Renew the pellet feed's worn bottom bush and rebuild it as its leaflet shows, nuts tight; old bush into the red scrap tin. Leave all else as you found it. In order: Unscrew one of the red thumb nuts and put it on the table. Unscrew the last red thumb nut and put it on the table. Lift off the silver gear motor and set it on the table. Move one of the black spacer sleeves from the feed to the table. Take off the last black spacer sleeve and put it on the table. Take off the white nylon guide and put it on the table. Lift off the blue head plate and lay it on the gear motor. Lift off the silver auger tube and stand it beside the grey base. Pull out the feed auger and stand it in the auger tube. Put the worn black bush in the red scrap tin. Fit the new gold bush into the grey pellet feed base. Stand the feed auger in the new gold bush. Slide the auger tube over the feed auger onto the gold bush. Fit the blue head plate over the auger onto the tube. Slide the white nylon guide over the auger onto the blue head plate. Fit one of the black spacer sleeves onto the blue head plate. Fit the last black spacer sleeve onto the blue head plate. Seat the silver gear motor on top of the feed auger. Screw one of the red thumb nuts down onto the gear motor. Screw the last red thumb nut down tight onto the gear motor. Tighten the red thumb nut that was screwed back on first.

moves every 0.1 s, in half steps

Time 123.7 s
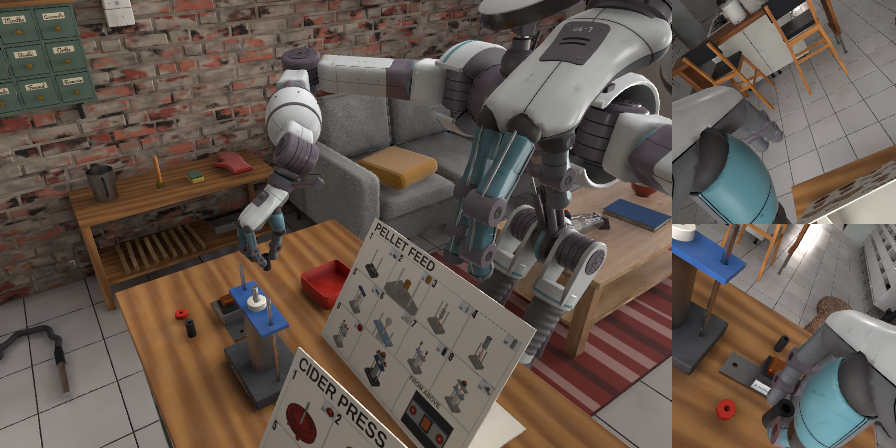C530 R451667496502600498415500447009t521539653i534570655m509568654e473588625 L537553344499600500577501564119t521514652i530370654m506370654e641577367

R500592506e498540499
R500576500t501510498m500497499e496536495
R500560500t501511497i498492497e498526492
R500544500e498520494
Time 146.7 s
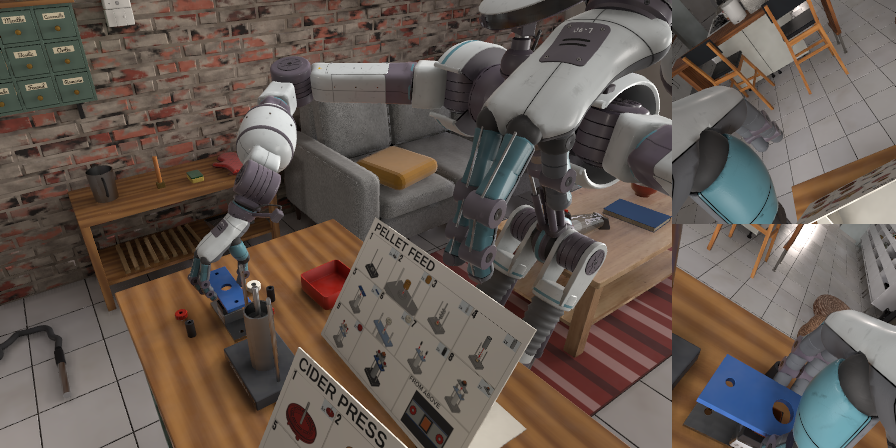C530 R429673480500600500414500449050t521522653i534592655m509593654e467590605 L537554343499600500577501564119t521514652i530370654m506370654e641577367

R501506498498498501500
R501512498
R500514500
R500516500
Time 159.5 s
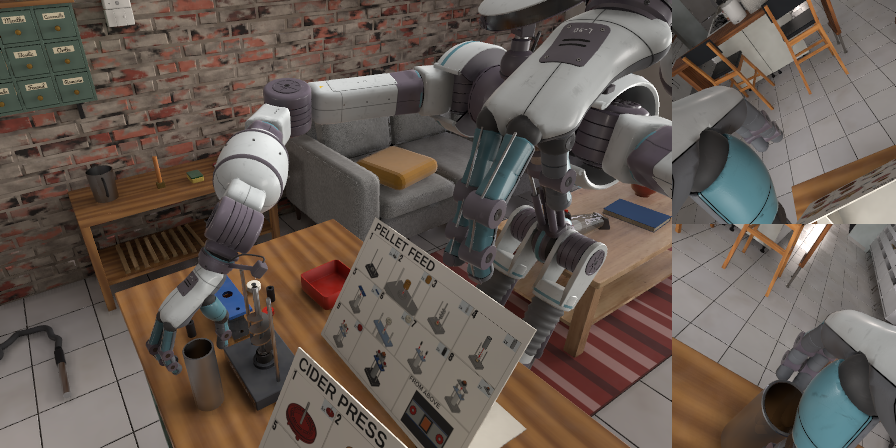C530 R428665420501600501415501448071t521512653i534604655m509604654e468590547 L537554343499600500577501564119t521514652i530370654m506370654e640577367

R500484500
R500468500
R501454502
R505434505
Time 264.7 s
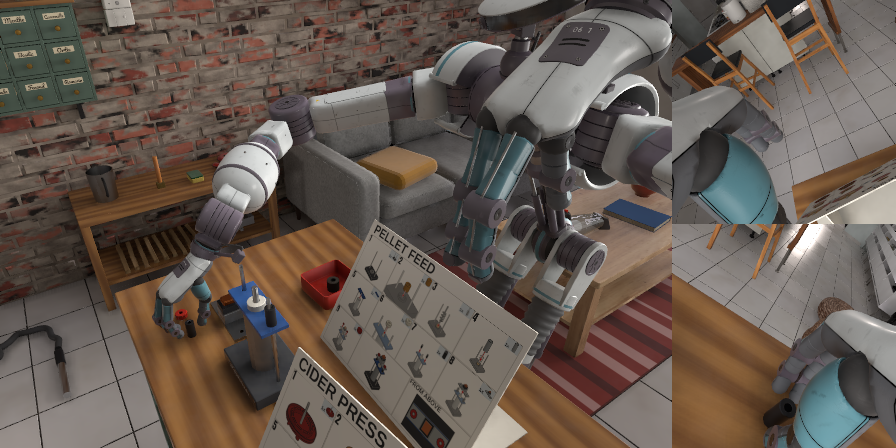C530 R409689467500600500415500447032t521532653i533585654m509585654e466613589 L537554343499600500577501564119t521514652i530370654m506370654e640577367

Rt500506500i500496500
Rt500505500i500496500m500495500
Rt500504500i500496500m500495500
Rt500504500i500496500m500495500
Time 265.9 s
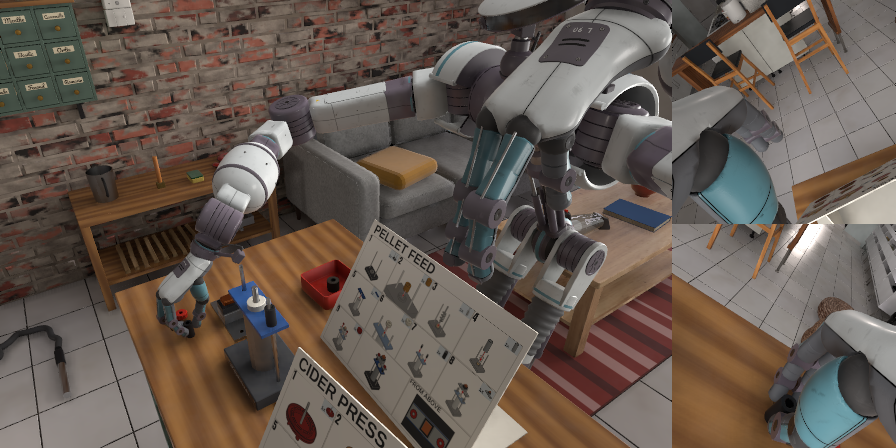C530 R409689467500600500415500447009t522544653i534575654m508573654e466613589 L537554343499600500577501564119t521514652i530370654m506370654e640577367

R500494500
R500486500i499493498
R504470499
R510454497
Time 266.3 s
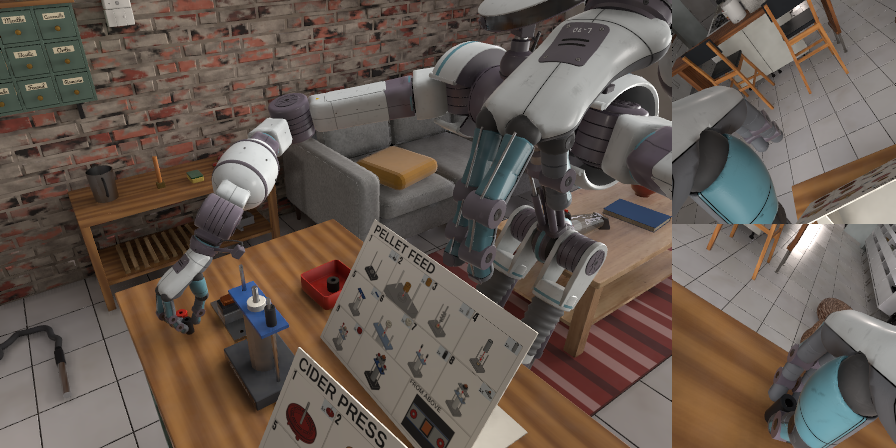C530 R409685467500600500415500447009t522544653i534575655m508573654e466611589 L536554343499600500577500564119t521514652i530370654m506370654e640577367

R519434493
R531416485
R542406480
R550400478
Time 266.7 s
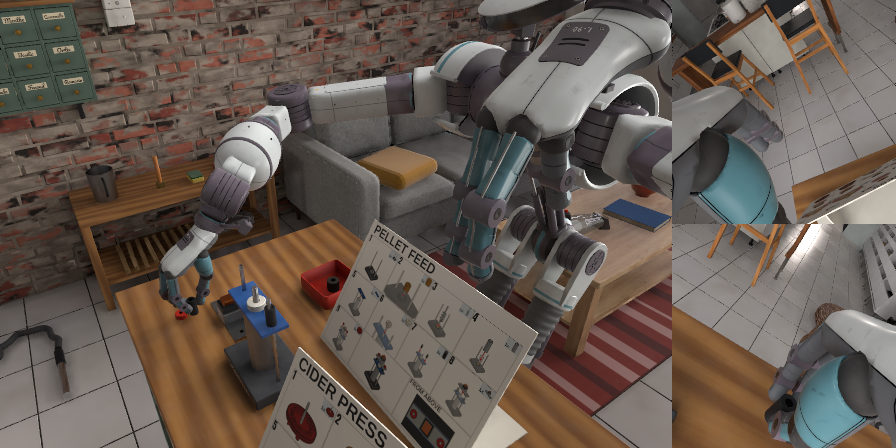C530 R416668464500600500415499447009t522544653i534575655m508573654e465604590 L537554343499600500577501564119t521514652i530370654m506370654e640577367

R556400478
R558398476
R559402473e496448487
R561404473
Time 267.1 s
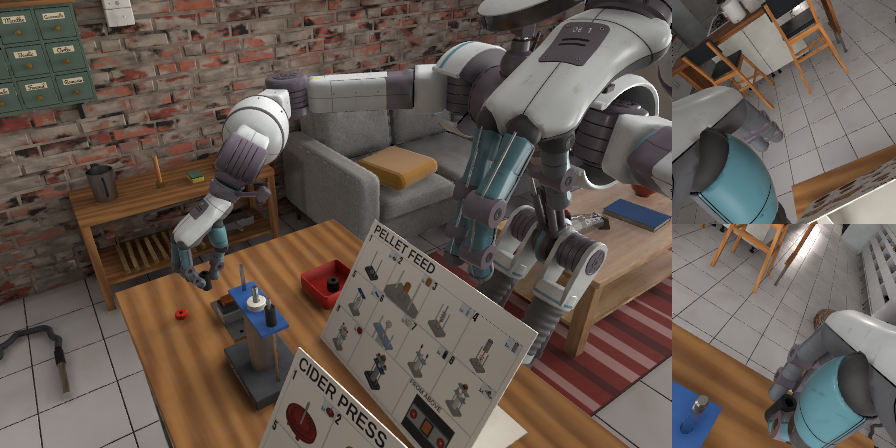C530 R428647459499600500415499447009t522544653i534575655m508573654e464595589 L536554343499600500577500564119t521514652i530370654m506370654e640577367

R561406473
R561410473
R556422476
R550438480
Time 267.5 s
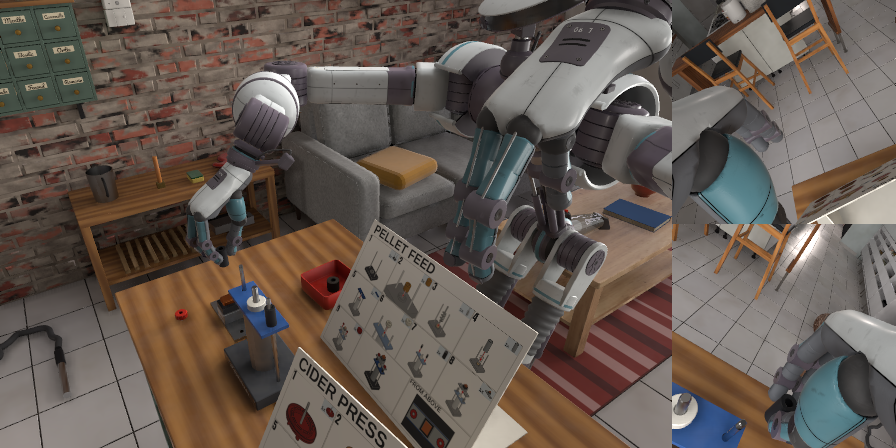C530 R441630453500600500415500447009t522544653i534575655m508573654e464586584 L537554343499600500577500564119t521514652i530370654m506370654e640577367

R541456482
R537472483
R527492486
R513510494
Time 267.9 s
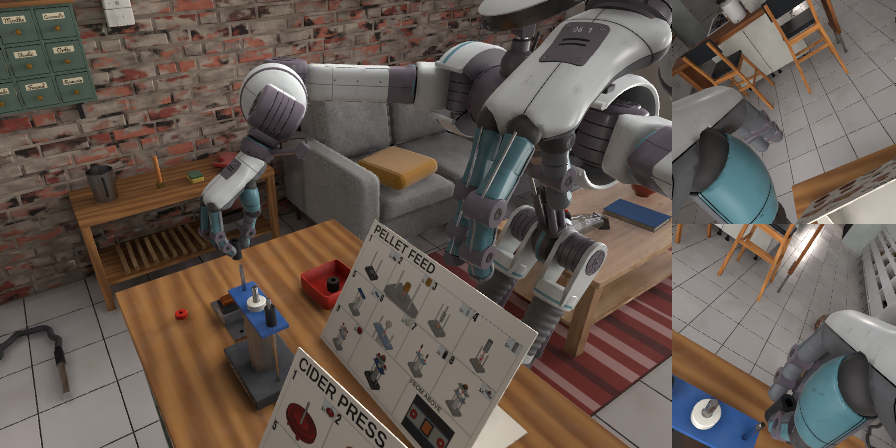C530 R447625450500600500415500447009t522544653i534575655m508573654e464582580 L537554343499600500577501564119t521514652i530370654m506370654e640577367

R502514499
hold
hold
R500500500
hold
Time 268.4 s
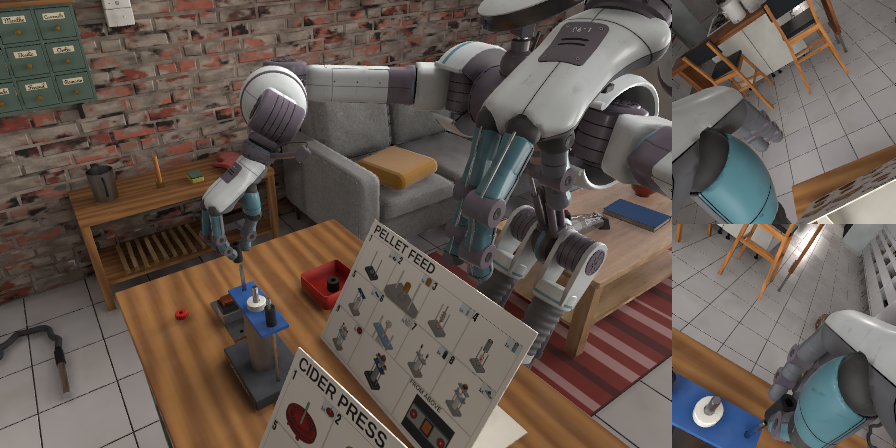C530 R447627450500600500415500447009t522544653i534575655m508573654e464583580 L536554344499600500577501564119t521514652i530370654m506370654e640577367

R502502501496500501500
R505506505492500502500
R506512507t500511496i498492497m500495498
R505514503496500501500
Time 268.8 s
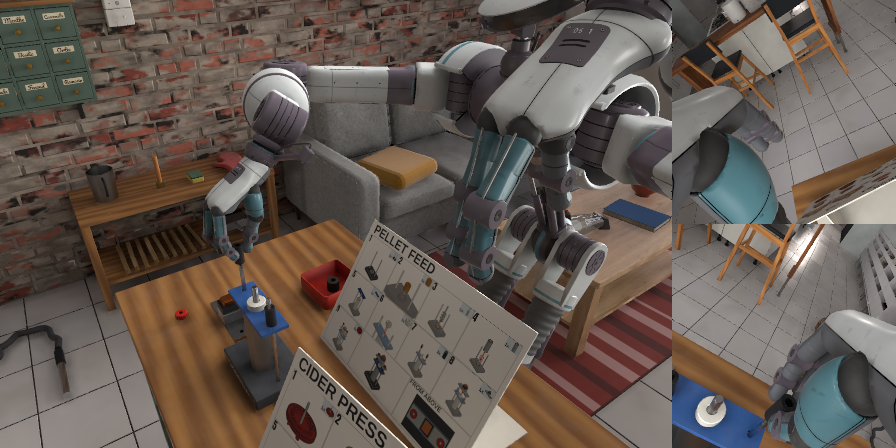C530 R448628451499600497415498447009t521544653i534575654m508573654e464585582 L537554343499600500577500564119t521514652i530370654m506370654e640577367

R502516499
R500518500
R500514500
hold
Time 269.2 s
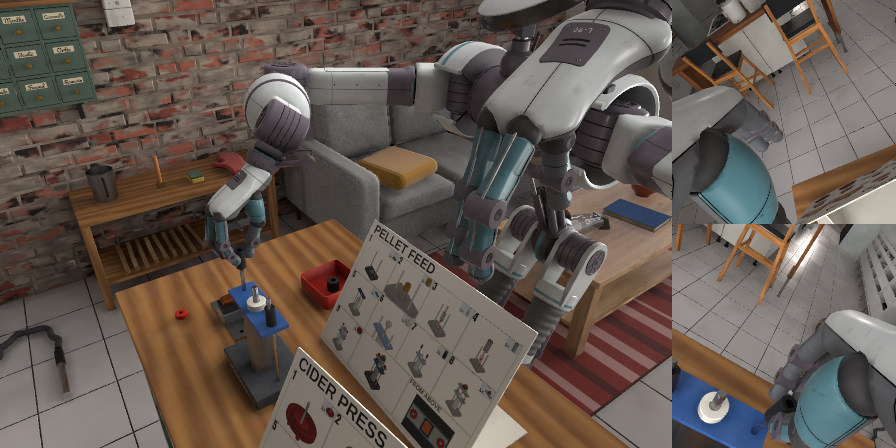C530 R448631451499600496415497447009t521544653i533574654m509573654e464587583 L537554343499600500577501564119t521514652i530370654m506370654e640577367

hold
hold
R500506500
R500516500
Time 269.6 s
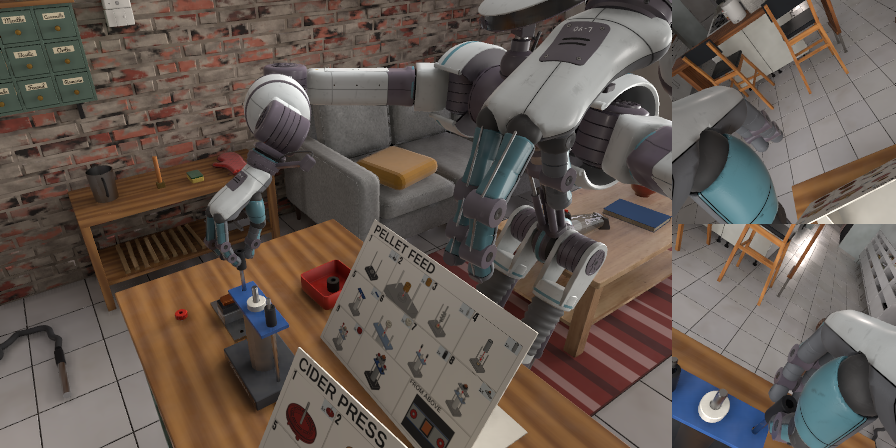C530 R448632451499600496415497447009t521544653i533574654m509573654e464587583 L537553343499600500577501564119t521514652i530370654m506370654e640577367

R500532500
R500540500
R500540500
R500532500
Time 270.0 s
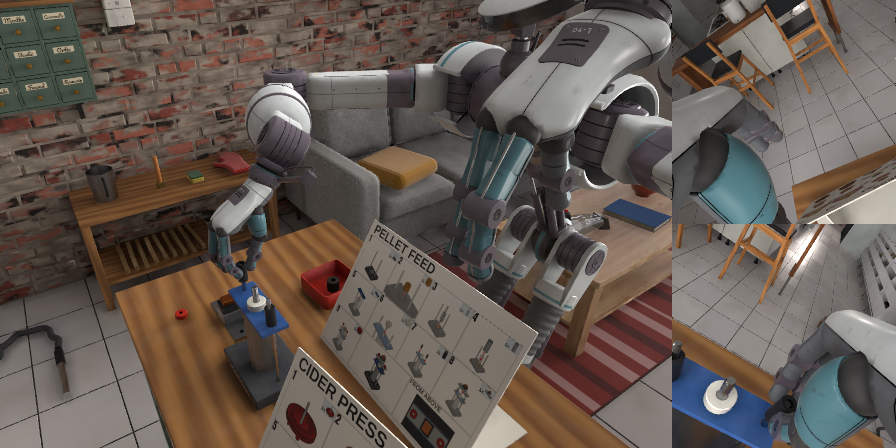C530 R448640451499600496415497447009t521544653i533574654m509573654e464590583 L536554343499600500577501564119t521514652i530370654m506370654e640577367

R500526500
R502520499
R500518500
R500516500
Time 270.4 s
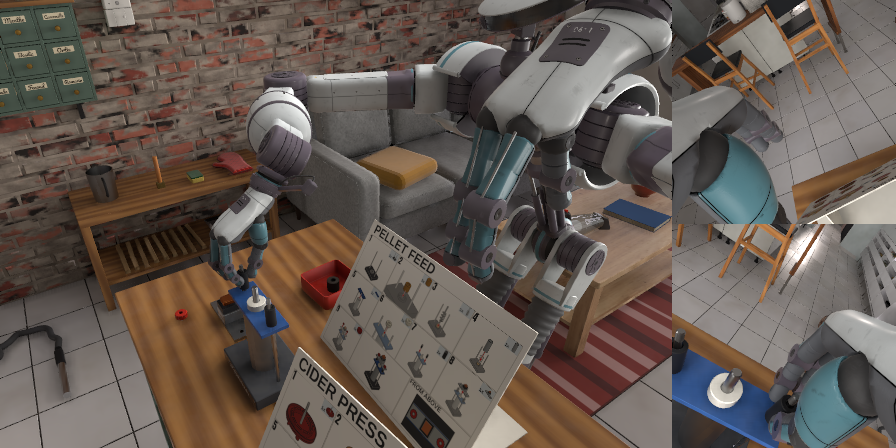C530 R448644451499600496415497447009t521544652i533574654m509573654e464593583 L537554343499600500577501564119t521514652i530370654m506370654e640577367

hold
hold
hold
Rt501506499i499497499m500498499
Rt500499500i500499500m500499500
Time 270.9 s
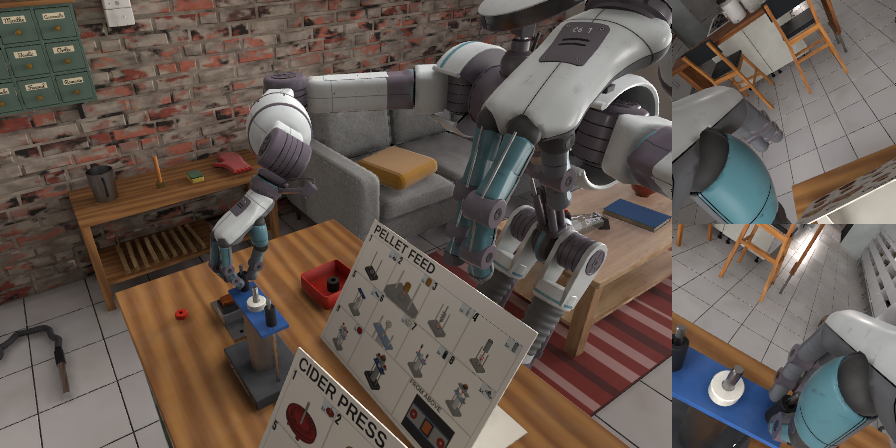C530 R448645451499600496415497447010t521544653i533574654m509573654e464593583 L537554343499600500577501564119t521514652i530370654m506370654e640577367

Ri500501500m500501500
hold
Rt500500499i500501500m500501500
Rt500499500i500501500m500502500
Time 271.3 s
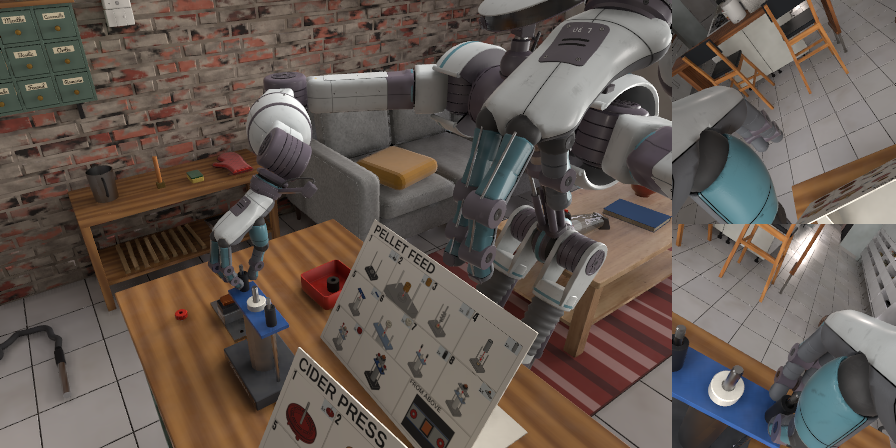C530 R448645451499600496415497447013t521542653i533576654m509575654e464593583 L537554343499600500577501564119t521514652i530370654m506370654e640577367

Rt500495500i500505500m500506500
Rt500490501i500510500m500511500
Rt501488500i500512500m500512500
Rt501488500i500512500m500511500
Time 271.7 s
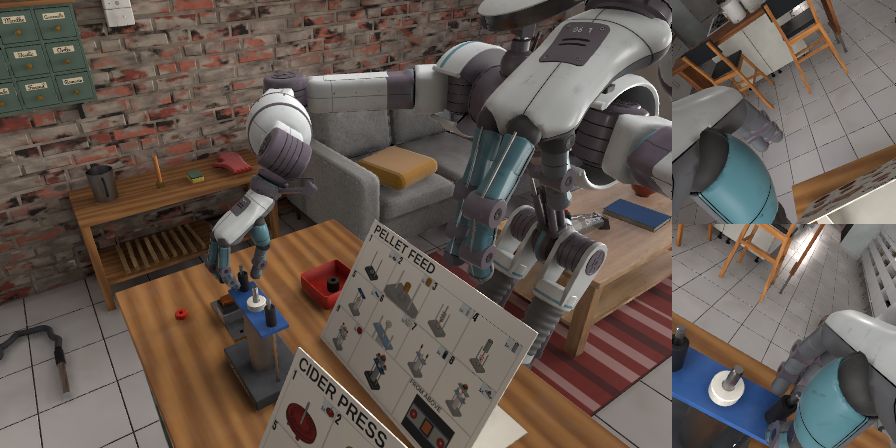C530 R448645451499600496415497447032t521533653i533585654m509585654e464593583 L537554343499600500577501564119t521514652i530370654m506370654e640577367

Rt500488500i500511500m500510500
Rt500488500i500511500m500510500
Rt500489500i500510500m500510500
Ri500505500
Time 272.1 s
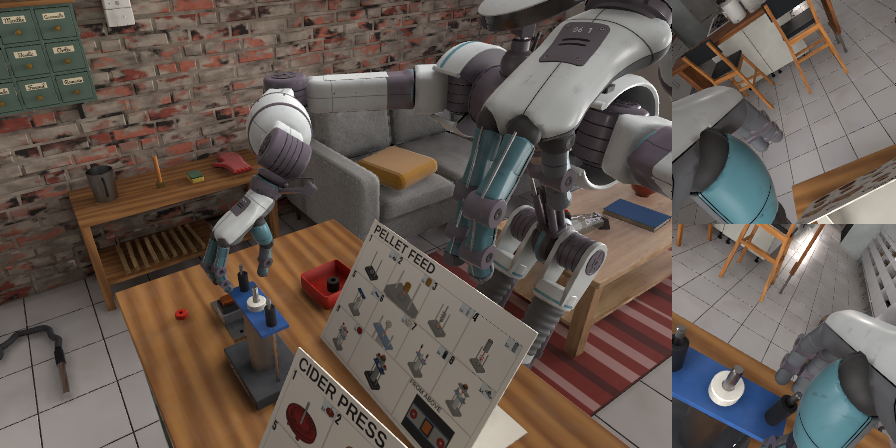C530 R448645451499600496415497447059t521519653i533599654m509598654e464593583 L537554343499600500577501564119t521514652i530370654m506370654e640577367

hold
hold
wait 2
R500496500
R500488500
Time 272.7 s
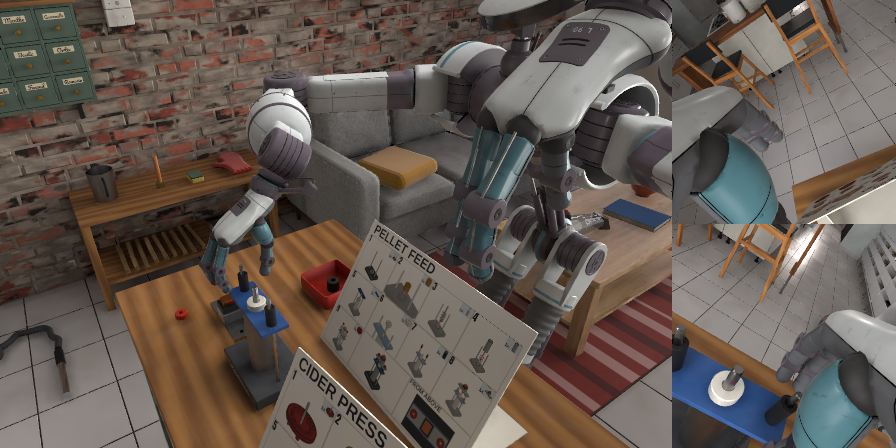C530 R448645451499600496415497447065t521515653i533601654m509601654e464593583 L537554343499600500577501564119t521514652i530370654m506370654e640577367

R499476502
R497462505
R490472517
R479506535502500499500e503494532
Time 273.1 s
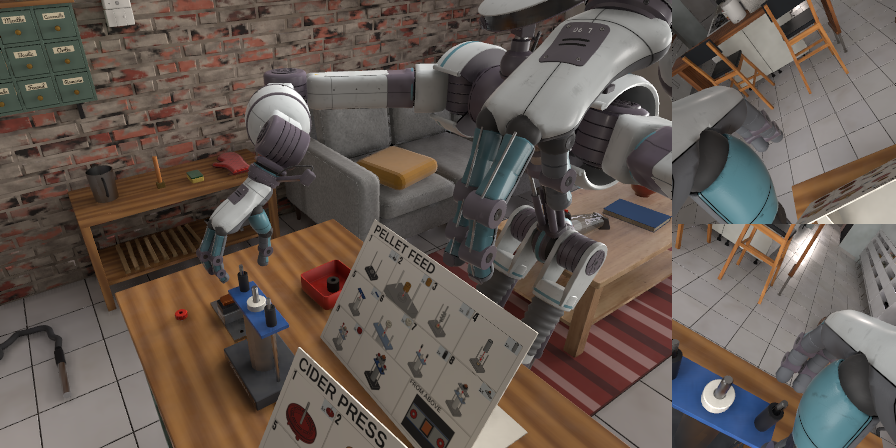C530 R448639452499600496415497447065t521515653i533601654m509601654e464591585 L537554343499600500577501564119t521514652i530370654m506370654e640577367

R466544551
R458566559501500498500
R457580562501500498500
R459584561502500499500
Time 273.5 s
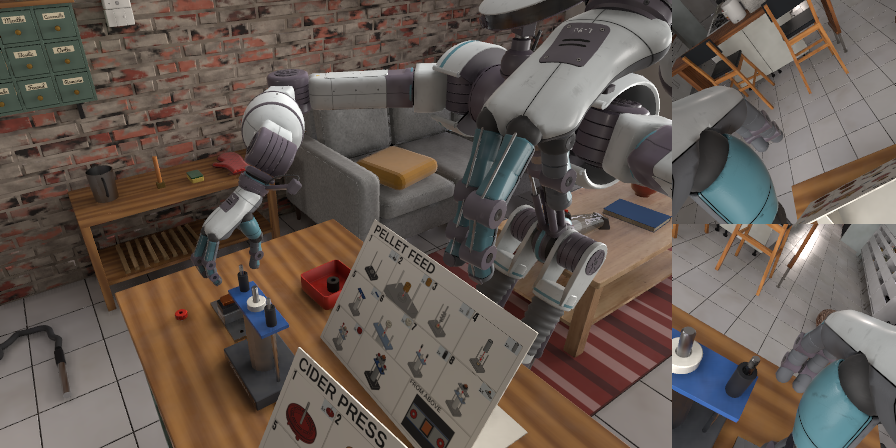C530 R440651464500600498415499447065t521515653i533601654m509601654e465595595 L536554344499600500577500564119t521514652i530370654m506370654e640577367

R462582558502500499500
R466580555502500499500
R468570548
R474558541502500499500
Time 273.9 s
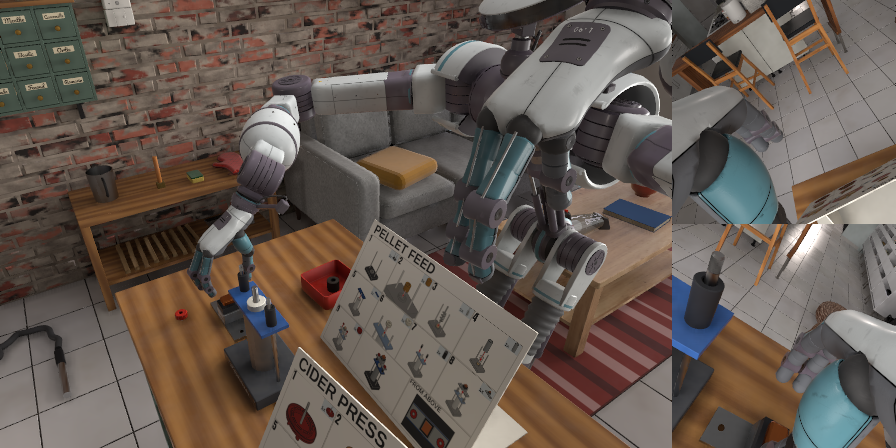C530 R432667476500600499415500447065t521515653i533601654m509601654e468602605 L537554343499600500577501564119t521514652i530370654m506370654e640577367

R483542528
R488528518
R494516508
hold
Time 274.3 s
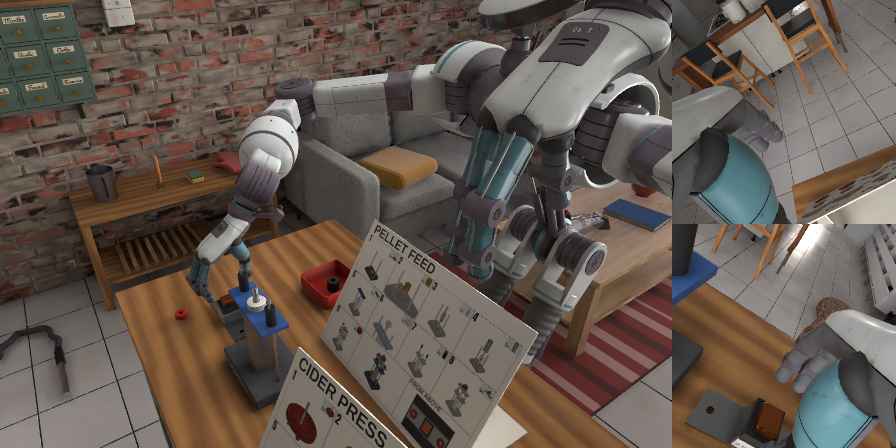C530 R430674480500600500415500447065t521515653i533601654m509601654e469605608 L536554343499600500577501564119t521514652i530370654m506370654e640577367

R500500500
hold
hold
R500506500
R499512498
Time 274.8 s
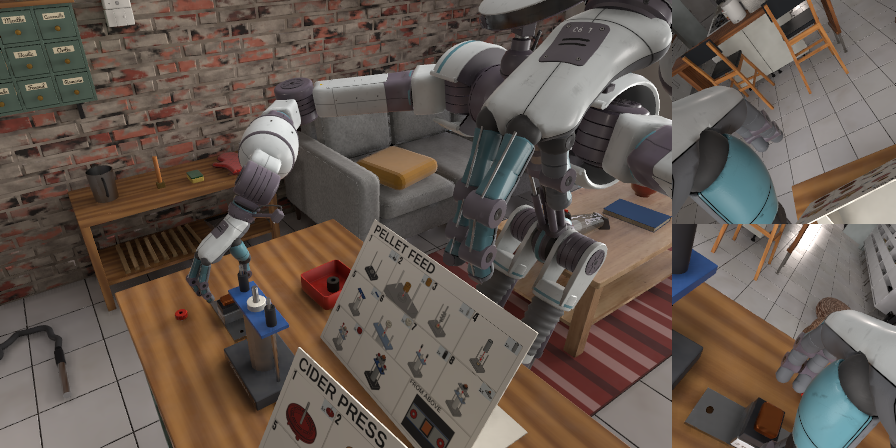C530 R430674480500600500415500447065t521515653i533601654m509601654e469605608 L537554343499600500577501564119t521514652i530370654m506370654e640577367

R501526498
R501538498e498508494
R500548500e500514494
R500550500
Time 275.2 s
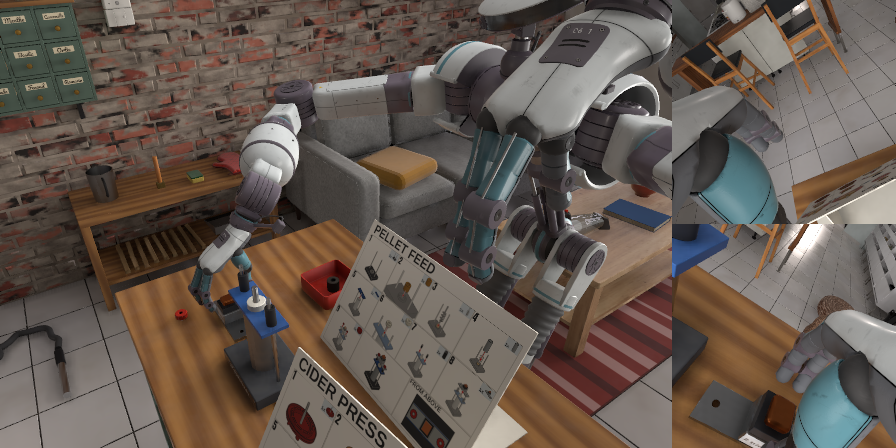C530 R430681480500600500415500447065t521515653i533601654m509601654e468607607 L537554343499600500577500564119t521514652i530370654m506370654e640577367

R500544500
R501538502
R501524502
R500516500
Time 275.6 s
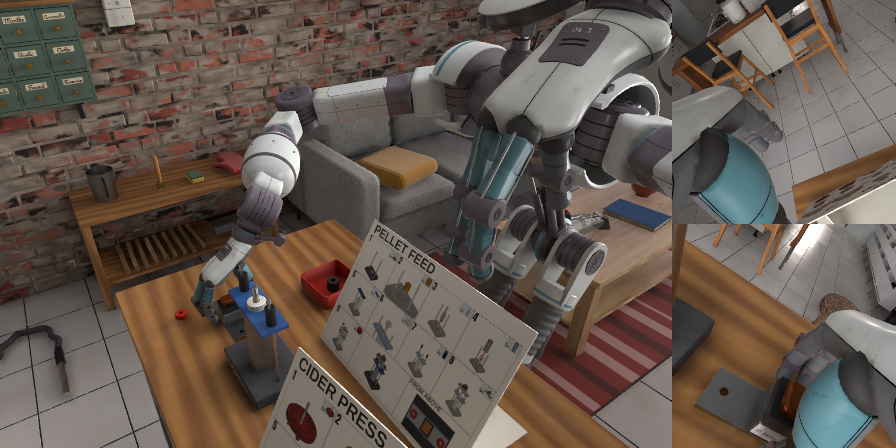C530 R430689480500600500415500447065t521515653i533601654m509601654e469611606 L536554343499600500577501564119t521514652i530370654m506370654e640577367

R500508500
hold
hold
hold
Rt500505500i500496500m500497500
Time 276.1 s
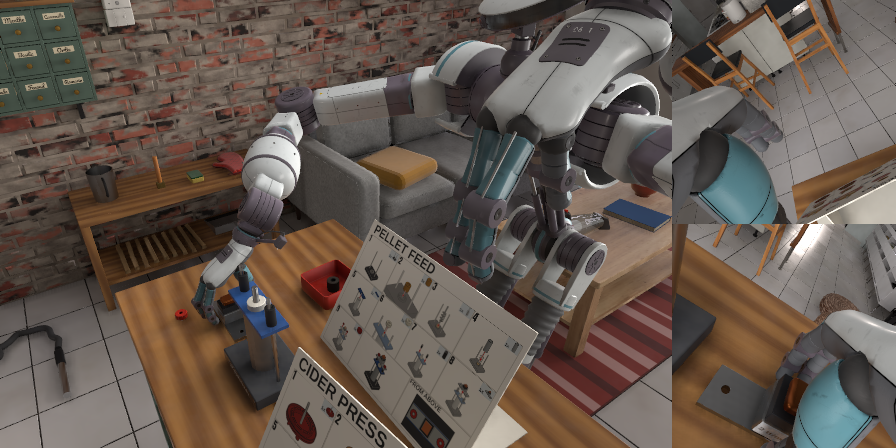C530 R430690480500600500415500447065t521515653i533601654m509601654e469612606 L537554343499600500577501564119t521514652i530370654m506370654e640577367

Rt500506500i500495500m500495500
Ri500495500
Rt500504500i500495500m500495500
Rt500503500i500495500m500496500
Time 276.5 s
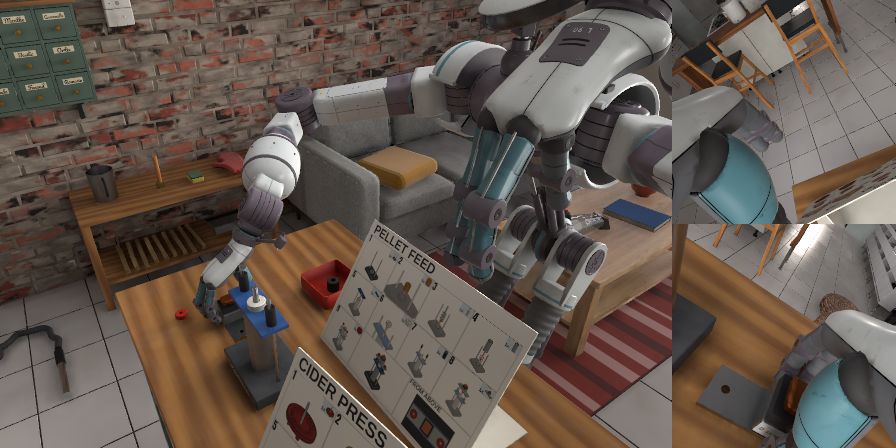C530 R430690480500600500415500447053t521521653i533594654m509595654e469612606 L537554343499600500577501564119t521514652i530370654m506370654e640577367

Rt500503500i500495500m500496500
Rt500503500i500495500m500496500
Rt500503500i501500500m501496500
Rt500499500i500501500m501496500
R500500500t500508499i499496499m500497499
Rt501518497i499490499m499493498
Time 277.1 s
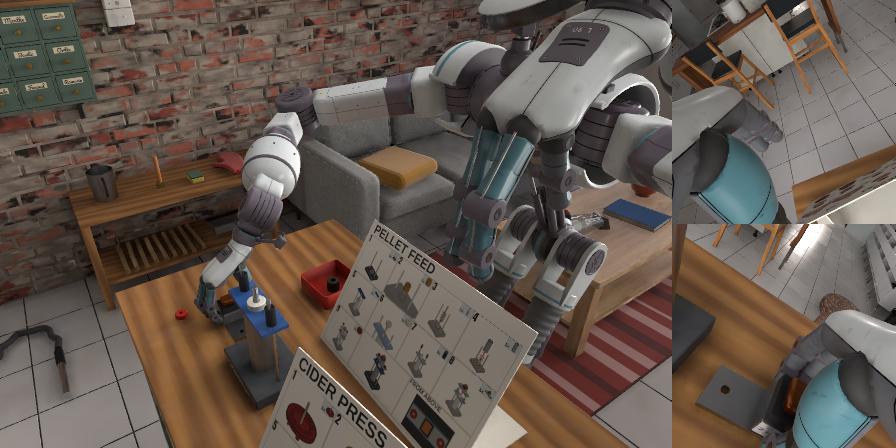C530 R430690480500600500415500447046t521524653i533591654m509591654e469612606 L537554343499600500577501564119t521514652i530370654m506370654e640577367

Rt502526495i499487498m499489497
R500496500
R500488500t502526494i499486497m500487496
R500472500
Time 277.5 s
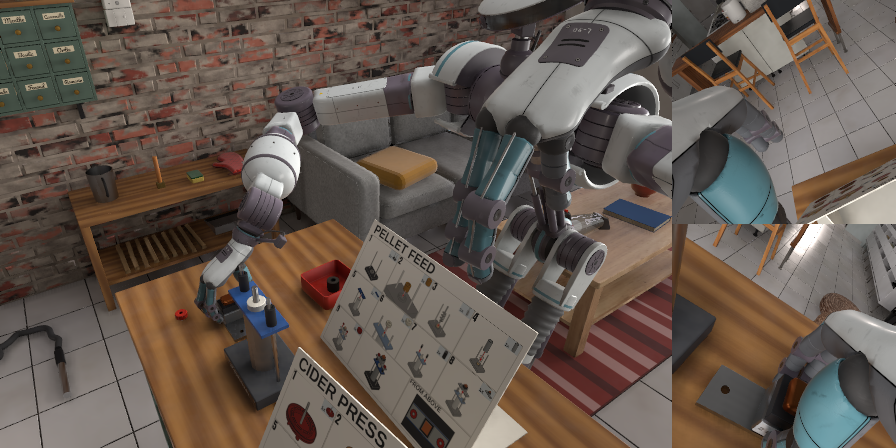C530 R430690480500600500415500447044t521526653i534590655m509590654e469612607 L536554343499600500577500564119t521514652i530370654m506370654e640577367

R499450498
R500428500
R500408500
R500396500
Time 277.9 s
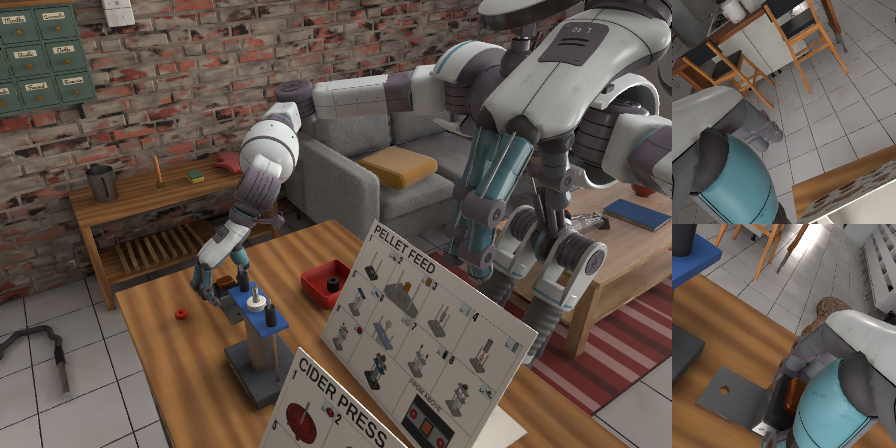C530 R429674480500600499415500447044t521525653i534590655m509590654e469606608 L536554343499600500577500564119t521514652i530370654m506370654e640577367

R500388500
R500386500e495444505
R502384499e496444501
R503384497e496448495
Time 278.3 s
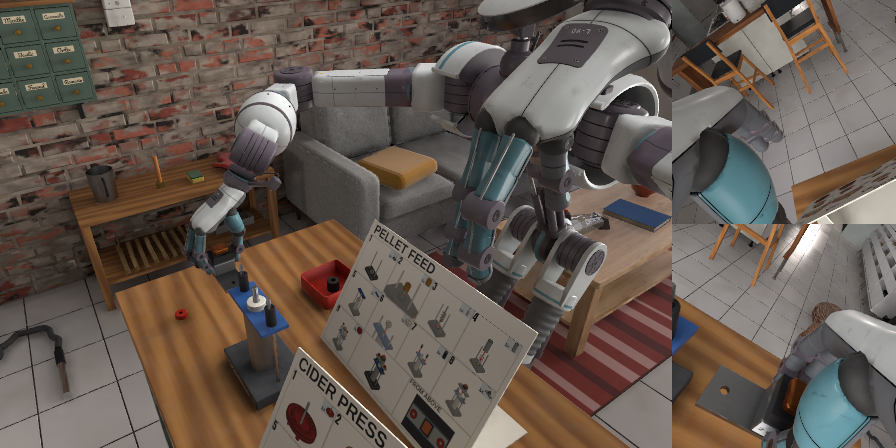C530 R430652480500600499415500447044t521525653i534590655m509590654e468596609 L536554343499600500577500564119t521514652i530370654m506370654e640577367

R506384492e497448488
R513390480e494450479
R519394465e492452465
R530406450502500501500e490458449
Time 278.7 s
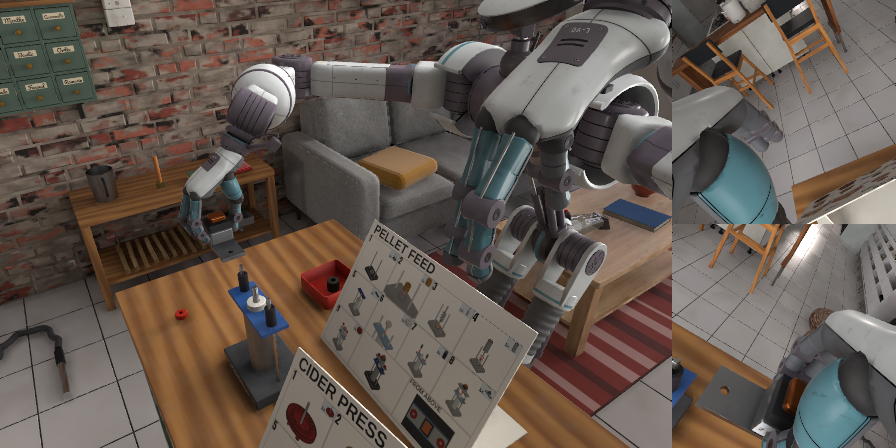C530 R433630475500600499415500447044t521525653i534590655m509590654e467586606 L536554344499600500577500564119t521514652i530370654m506370654e640577367

R540418435e490458434
R549436422e490464420
R553450415500500500500e492468413
R556472410e494478412
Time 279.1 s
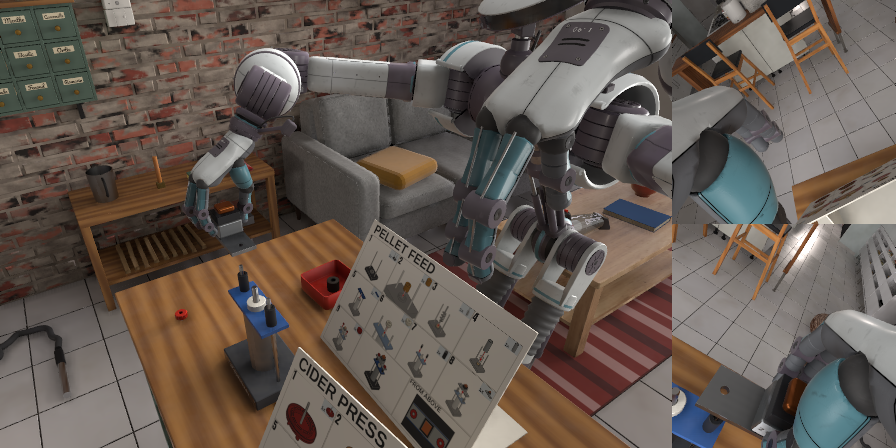C530 R443618459500600500415500447044t521525653i534590655m509590654e465579590 L537554343499600500577500564119t521514652i530370654m506370654e640577367

R557490407e497488407
R554506412e499496415
R549518422e501502423
R540530441t503526494m499487496e502510441
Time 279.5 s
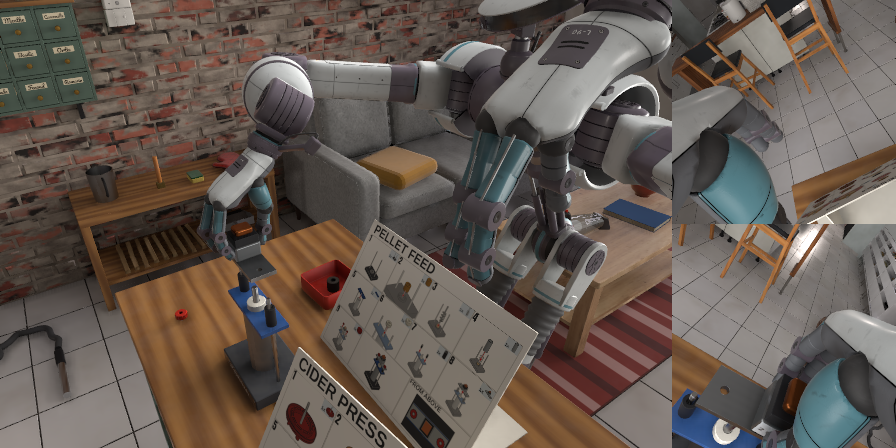C530 R453621441500600501415500447044t521525653i534590655m509590654e465578572 L536554343500600500577500564119t521514652i530370654m506370654e640577367

R525530462e502514462
R514530482e500514485
R507528496
R502512499
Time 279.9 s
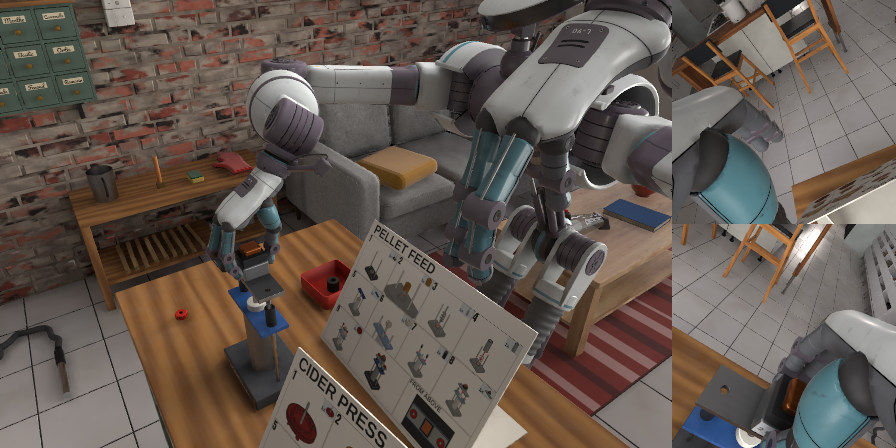C530 R456627437500600501415500447044t522525653i534590655m509590654e465581566 L536554343499600500577500564119t521514652i530370654m506370654e640577367

hold
hold
hold
hold
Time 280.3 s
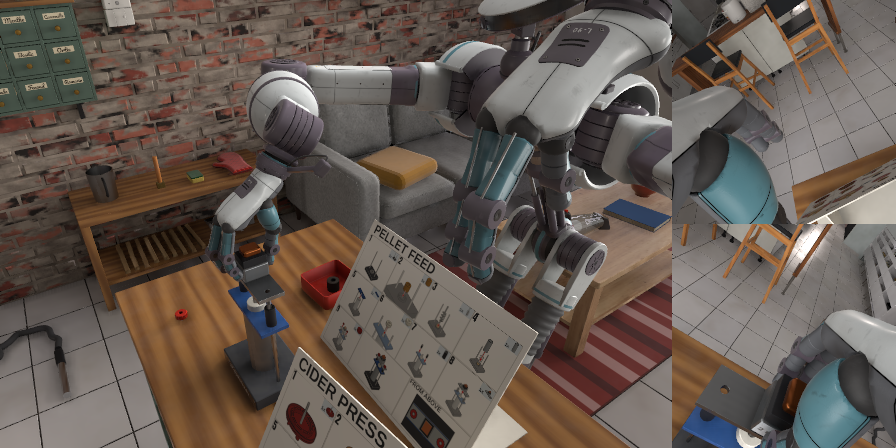C530 R456628437500600500415500447044t522525653i534590655m509590654e465581566 L536554343499600500577500564119t521514652i530370654m506370654e640577367

R499498502498500499500
R499502502
R499504502
R501506502
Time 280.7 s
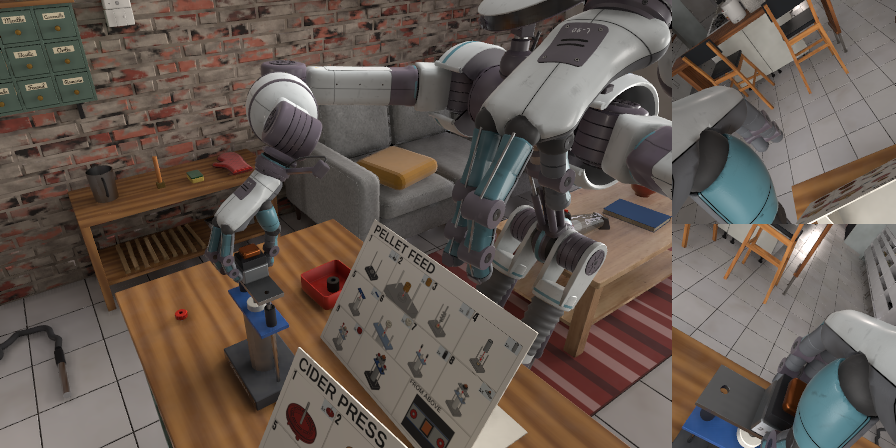C530 R455629437500600499415500447044t522525653i534590655m509590654e465582567 L536554343499600500577500564119t521514652i530370654m506370654e640577367

R502506499
R502508499
R500506500
R501506502
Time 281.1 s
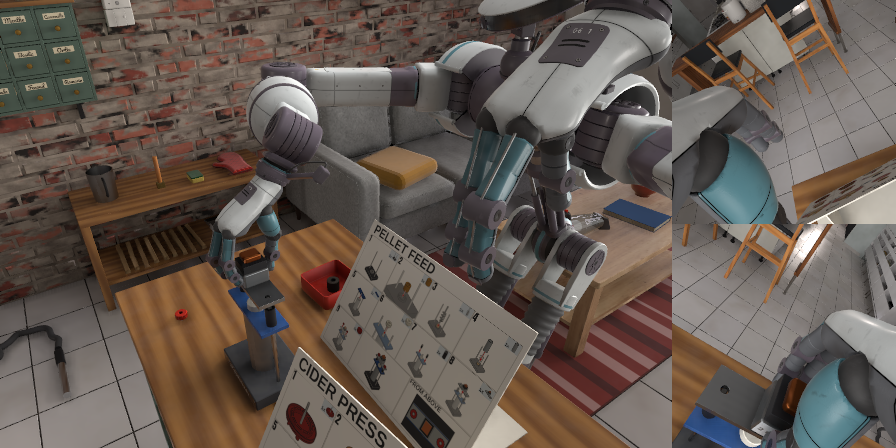C530 R455631437500600499415500447044t522525653i534590655m509590654e465583567 L536554343499600500577500564119t521514652i530370654m506370654e640577367

hold
hold
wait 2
R500496500
hold
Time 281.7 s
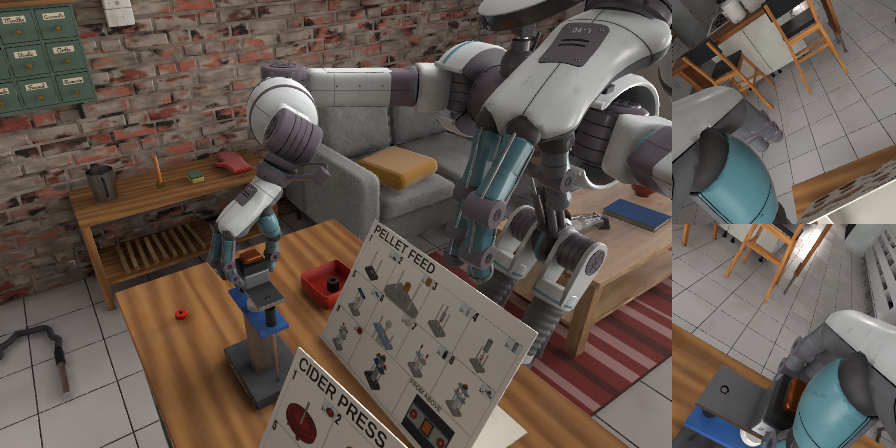C530 R455632437500600499415500447044t522525653i534590655m509590654e465583567 L536554343499600500577500564119t521514652i530370654m506370654e640577367

R500498500
R502500499
R502504499
R502506501
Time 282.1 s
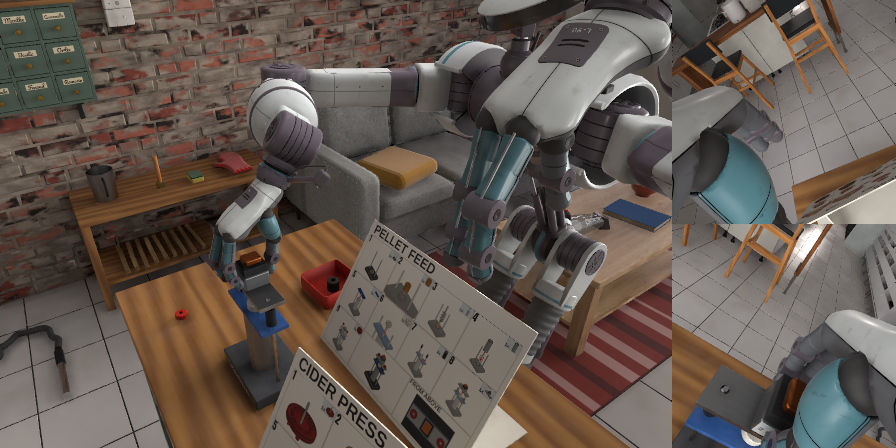C530 R455633437500600499415500447044t522525653i534590655m509590654e465584567 L536554343499600500577500564119t521514652i530370654m506370654e640577367

R501508502
R501508502
R500506500
R502502499
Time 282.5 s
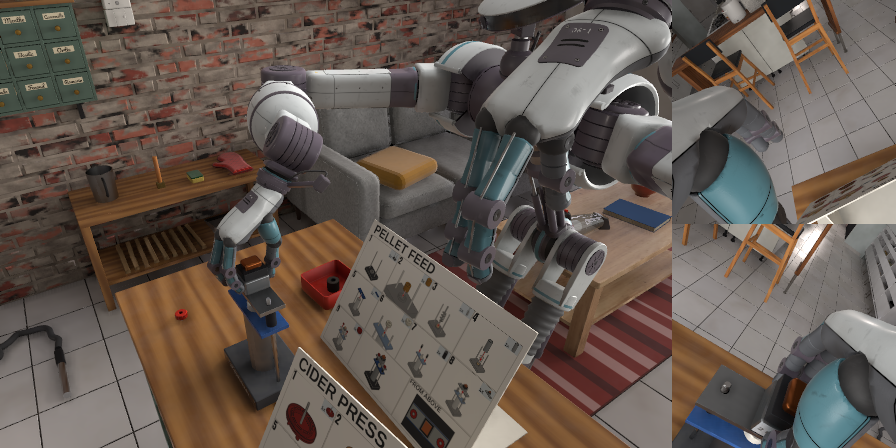C530 R455635437500600499415500447044t522525653i534590655m509590654e465585567 L536554343499600500577500564119t521514652i530370654m506370654e640577367

R502500499
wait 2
R501502502t502513498i499493499m499494499
Rt500499500i500499500m500499500
Ri500501500m500501500
hold
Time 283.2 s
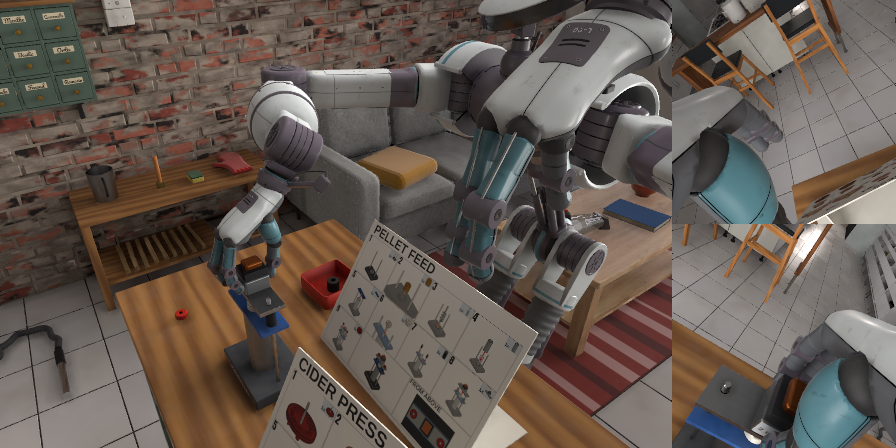C530 R455635437500600499415500447048t522523653i534591655m509592655e465585567 L537554343499600500577500564119t521514652i530370654m506370654e640577367

Rt500500499i500501500m500501500
R500502500t500499500i500501500m500501500
Rt500495500i500505500m500505500
Rt500491500i500509499m500509499
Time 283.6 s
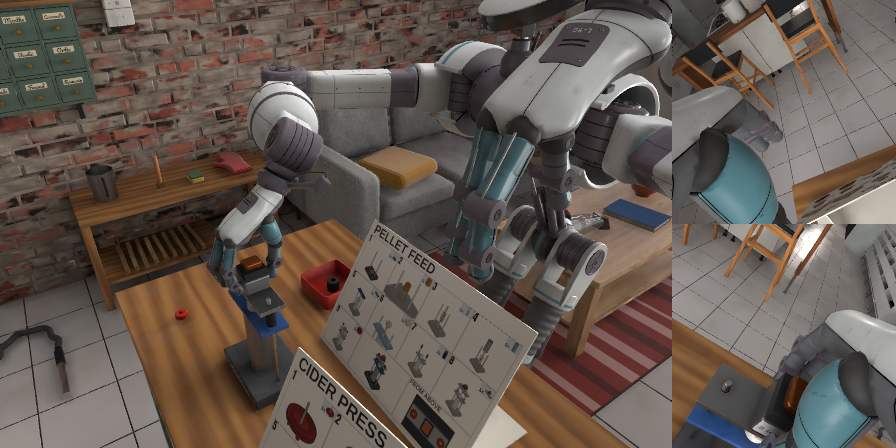C530 R455636437500600499415500447054t522521653i534595655m509595655e465585567 L537554343499600500577500564119t521514652i530370654m506370654e640577367

Rt500493500i500507500m500507500
Rt500497500
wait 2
R500496500
R500488500
